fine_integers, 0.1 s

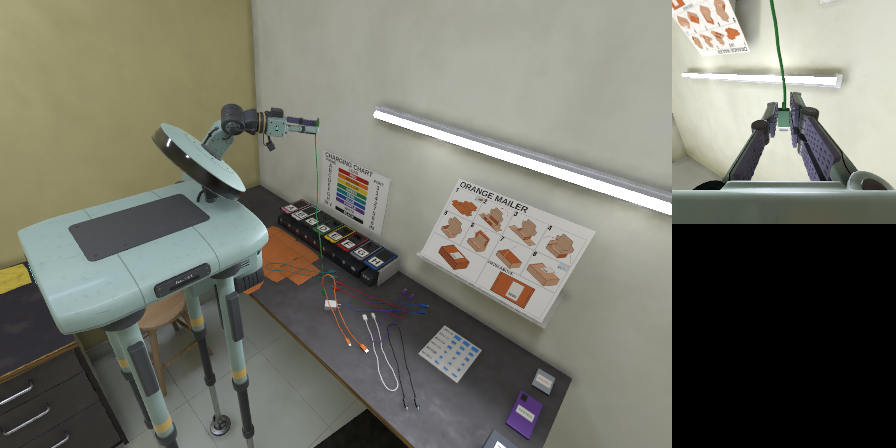R 539 29 1457, 88 -47 -13, 47 88 0, 15. Base. Camera -204 -777 1808, 63 56 -55, 70 -71 8
53925,2855,145736,4175,16595,-3637,1489,0,0,0

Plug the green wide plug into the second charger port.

53282,5288,145828,3442,16607,-3106,0,-25,-25,0
